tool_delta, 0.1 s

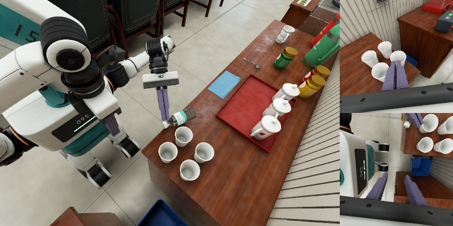R -141 423 212, 0 100 0, 71 0 -71, 50. L 27 534 307, 18 60 -78, -97 0 -23, 3. Camera 1513, 7 85 52, 100 -8 0

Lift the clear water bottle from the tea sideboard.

R500500500500500500499 L500500500500500499501
